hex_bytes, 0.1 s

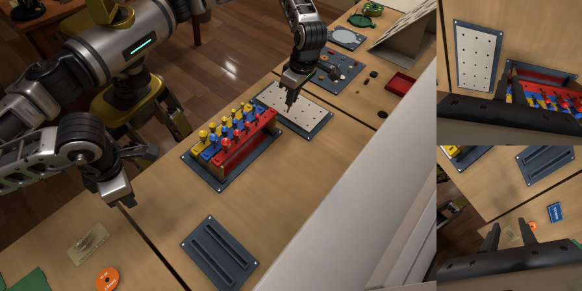R -209 504 215, 0 100 0, 47 0 -88, 40. L 209 552 532, 0 100 0, -70 0 -71, 11. Base. Camera 1527, -2 83 56, 100 2 0

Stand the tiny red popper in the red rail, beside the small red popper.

800800800800800800A3D7778D07AC800800800F03800800800
